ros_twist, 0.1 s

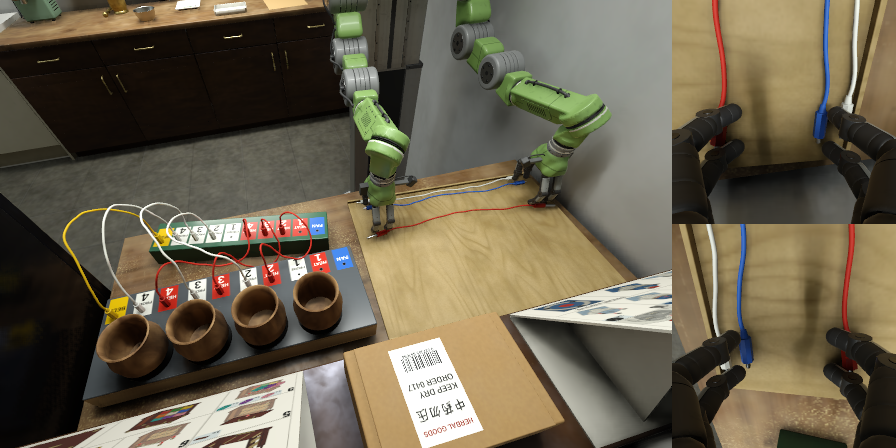R 578 -223 891, -16 0 -99, 99 0 -16, 75, tips 18 -46 147, 18 45 147, -18 46 147, -18 -46 146. L 575 239 891, -15 0 -99, -99 0 15, 75, tips 18 46 146, 18 -45 147, -18 -46 147, -18 45 147. Base. Camera 1165 -421 1544, -66 9 -75, 19 98 -4

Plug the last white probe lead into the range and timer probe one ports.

right_twist: {linear: {x: 0.075, y: -0.003, z: 0.001}, angular: {x: 0.00, y: 0.00, z: 0.00}}
right_gripper: {position: 0.077}
right_thumb: {thumb_x: 0.000, thumb_y: 0.000, thumb_z: 0.000}
right_index: {index_x: 0.000, index_y: 0.000, index_z: 0.000}
right_middle: {middle_x: 0.000, middle_y: 0.000, middle_z: 0.000}
right_ring: {ring_x: 0.000, ring_y: 0.000, ring_z: 0.000}
left_twist: {linear: {x: 0.068, y: 0.000, z: 0.003}, angular: {x: 0.00, y: 0.00, z: 0.00}}
left_gripper: {position: 0.077}
left_thumb: {thumb_x: 0.000, thumb_y: 0.000, thumb_z: 0.000}
left_index: {index_x: 0.000, index_y: 0.000, index_z: 0.000}
left_middle: {middle_x: 0.000, middle_y: 0.000, middle_z: 0.000}
left_ring: {ring_x: 0.000, ring_y: 0.000, ring_z: 0.000}
cmd_vel: {linear: {x: 0.000, y: 0.000}, angular: {z: 0.00}}
